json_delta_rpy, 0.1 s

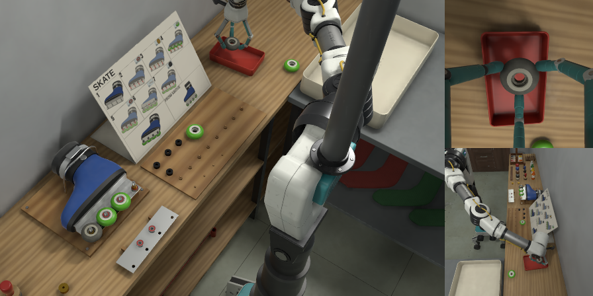R 593 -656 70, 10 -8 -99, -43 -90 3, 52, tips 0 -31 199, 28 17 199, -29 17 199. Base. Camera -178 689 1487, 30 -52 -80, -84 -55 4

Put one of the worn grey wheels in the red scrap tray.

{"arm": {"position": {"x": 1.1, "y": 2.1, "z": -6.5}, "rotation": {"roll": 0.7, "pitch": 0.3, "yaw": 0.5}, "grip": 0.21}}
